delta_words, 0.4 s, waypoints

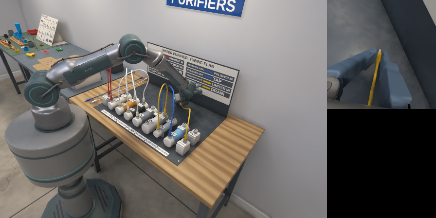R 146 708 1080, -2 79 62, 98 -12 18, 12. Base. Camera 727, 2 57 82, 100 -4 0

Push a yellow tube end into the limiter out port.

R left 2 up 41 near 6 tipnear 2 tipleft 1 close 12
